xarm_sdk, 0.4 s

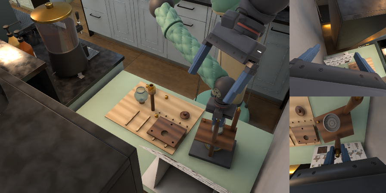R 845 252 289, 0 0 -100, -14 99 0, 20. L 1131 299 773, 56 -20 -81, -40 -91 -6, 110. Camera 1534 449 1164, -53 -46 -72, -60 80 -7
right.set_servo_cartesian([844.5, 251.9, 288.6, -179.9, -0.1, -172.2])
right.set_gripper_position(157)
left.set_servo_cartesian([1130.7, 298.6, 772.6, -176.1, -36.0, -26.1])
left.set_gripper_position(850)

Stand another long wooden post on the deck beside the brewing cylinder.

right.set_servo_cartesian([844.9, 251.8, 281.7, -179.9, 0.1, -172.2])
right.set_gripper_position(3)
left.set_servo_cartesian([1130.9, 298.5, 772.6, -176.0, -36.0, -26.1])
